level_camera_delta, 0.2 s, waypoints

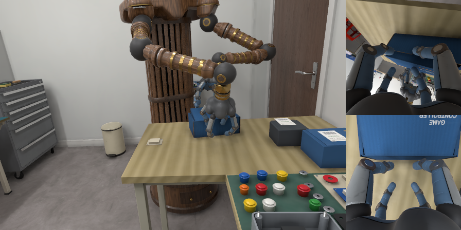R 173 376 933, -3 91 41, 76 29 -58, 76, tips 0 -48 179, 47 0 179, 0 48 179, -48 0 179. L 143 322 1132, -38 78 -50, 60 62 51, 76, tips 0 48 179, 47 0 179, 0 -48 179, -46 1 179. Base. Camera 440, -2 31 95, 100 8 0

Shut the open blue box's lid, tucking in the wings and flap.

R500500500500500500499i500500500m500500500r500500500 L499504506507500501501t500500500i500500500m500500500r502503499 B500500500
